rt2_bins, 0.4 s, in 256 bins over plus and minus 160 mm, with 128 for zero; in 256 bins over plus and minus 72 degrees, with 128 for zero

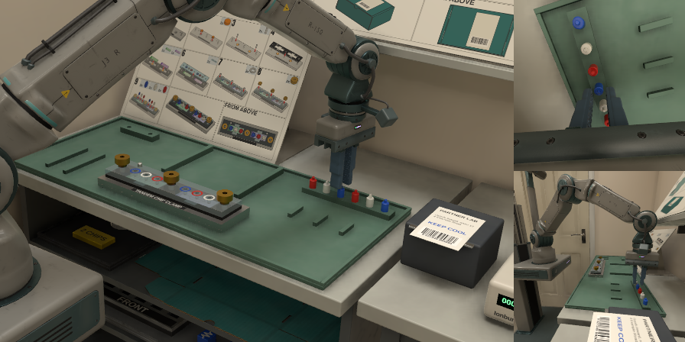R 628 -267 52, 0 0 -100, -98 22 -1, 17. Camera -497 -769 620, 78 47 -42, 53 -85 4

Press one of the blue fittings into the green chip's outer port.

0 128 128 125 128 128 128 216
